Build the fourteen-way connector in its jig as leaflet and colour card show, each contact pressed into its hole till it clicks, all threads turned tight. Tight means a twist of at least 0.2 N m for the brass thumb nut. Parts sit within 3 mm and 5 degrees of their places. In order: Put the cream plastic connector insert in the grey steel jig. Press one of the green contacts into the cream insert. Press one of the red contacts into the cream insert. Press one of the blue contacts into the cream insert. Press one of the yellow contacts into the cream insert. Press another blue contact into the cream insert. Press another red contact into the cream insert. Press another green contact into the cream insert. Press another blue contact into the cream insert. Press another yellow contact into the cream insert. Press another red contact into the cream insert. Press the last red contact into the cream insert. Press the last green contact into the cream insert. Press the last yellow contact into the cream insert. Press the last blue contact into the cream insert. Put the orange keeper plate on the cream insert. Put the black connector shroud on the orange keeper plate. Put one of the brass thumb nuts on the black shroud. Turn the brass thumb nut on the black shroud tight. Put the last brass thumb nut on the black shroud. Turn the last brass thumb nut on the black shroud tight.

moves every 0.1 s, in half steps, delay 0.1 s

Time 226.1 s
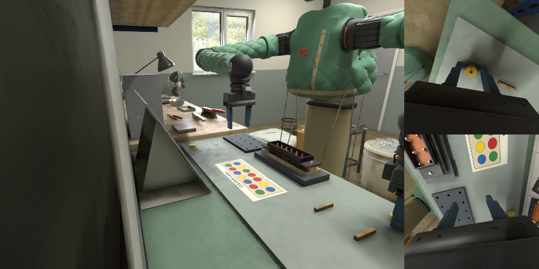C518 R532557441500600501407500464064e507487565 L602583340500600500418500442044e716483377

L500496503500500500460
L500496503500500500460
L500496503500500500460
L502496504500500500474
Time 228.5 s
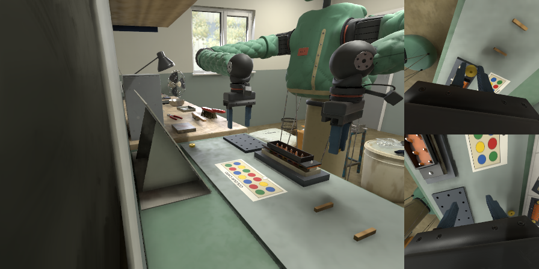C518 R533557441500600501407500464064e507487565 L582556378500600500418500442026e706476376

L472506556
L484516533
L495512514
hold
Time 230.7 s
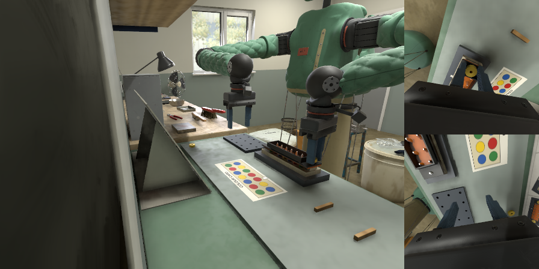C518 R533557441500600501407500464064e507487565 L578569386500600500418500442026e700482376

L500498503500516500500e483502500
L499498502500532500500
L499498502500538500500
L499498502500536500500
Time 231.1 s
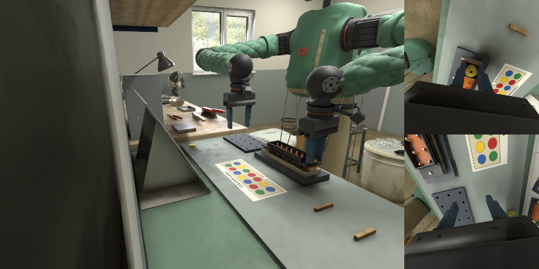C518 R532557441500600501407500464064e507487565 L577569386500600500409500459026e700481376

L499498502500536500500
L499498502499536502500
L499498502499536502500e483502500
L499498502500534500510
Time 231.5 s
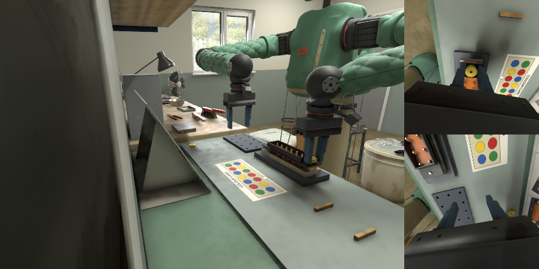C518 R532557441500600501407500465064e507487565 L577569386500600500401500485026e700481376

L500498503500522500505
L500498503
hold
L500494503
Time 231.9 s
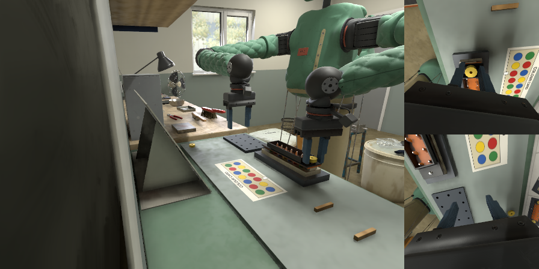C518 R532557441500600501407500464064e507487565 L577570386500600501400500495031e699481376

L500486503
L500478503497498500500
L502474501487482498500
L504476498479466495500
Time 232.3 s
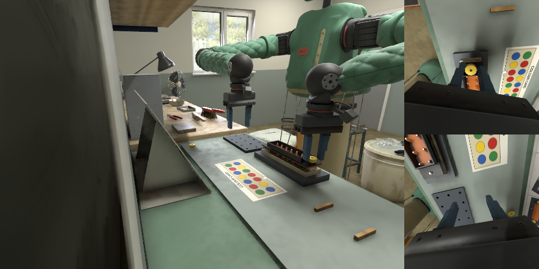C518 R533557441500600501407500464064e507487565 L577566386500600496401500489031e699480376

L506484499475462494500e466496500
L506492499476464495469e463498500
L503494502485476497500e470504501
hold
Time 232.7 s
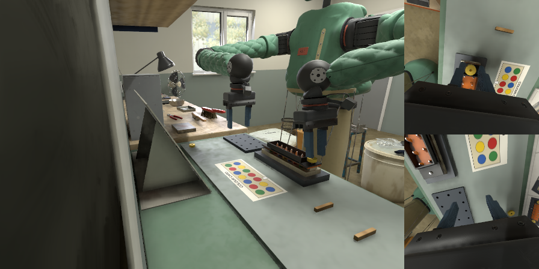C518 R532557441500600501407500464064e507487565 L578564385507598482406500465030e696478376

hold
hold
hold
L500498503
L500504503
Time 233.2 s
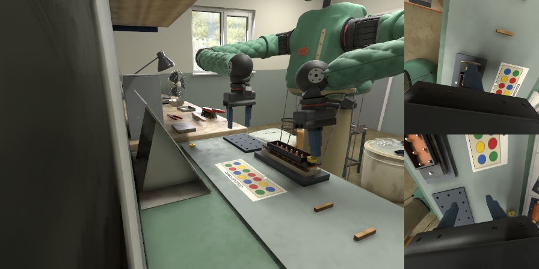C518 R533557441500600501407500464064e507487565 L578565385507598482406500465000e695478376

L500508503
L500506503
L500502503
L494502508
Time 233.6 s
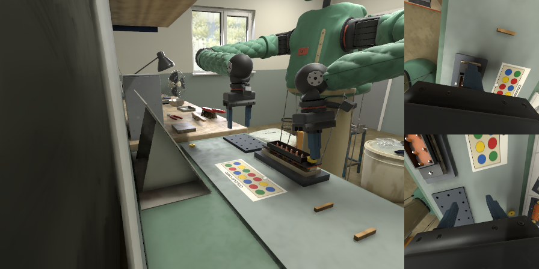C518 R532557441500600501407500465064e507487565 L578566385507598482406500465000e695479376

L491502513
L502502518
L514502518
L523502502
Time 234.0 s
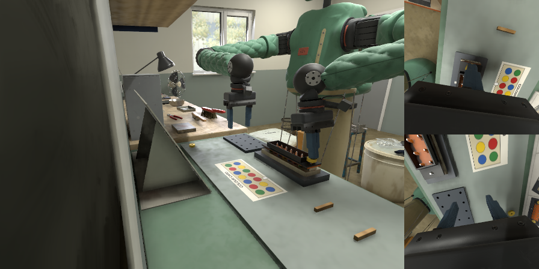C518 R533557441500600501407500464064e507487564 L578566387507598481407500464000e695479376

L521502485
L508502476
L491502474e473500500
L477502488
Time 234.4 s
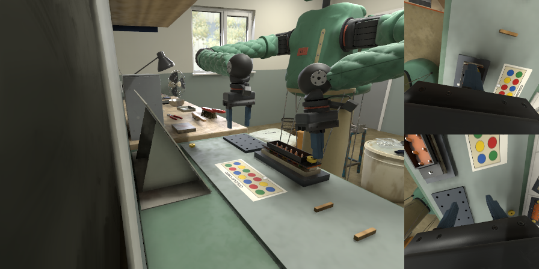C518 R533557441500600501406500465064e507487564 L580566384507598482406500465000e697479376

L469504505
L481504523
L497504532
L515504531
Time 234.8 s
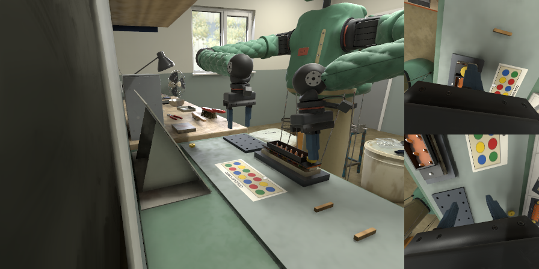C518 R532557441500600501407500464064e507487564 L575566385507598481407500464000e693479376

L529504521
L532504501
L524504483
L506504475
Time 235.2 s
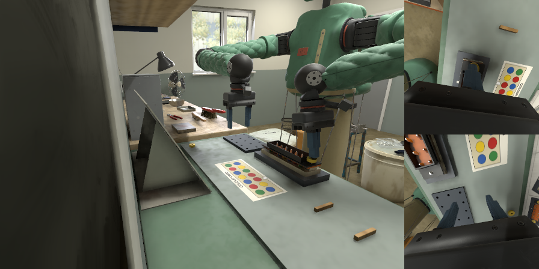C518 R532557441500600501407500465064e507487565 L579566387506598481406499465000e696479376

L489504475
L475504490
L471504506
L481504523
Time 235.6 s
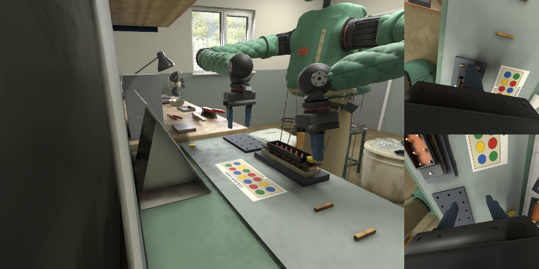C518 R533557441500600501407500464064e507487564 L577566383507598482406500465000e694480376

L497504532e474504501
L516504529
L529504518
L530504499
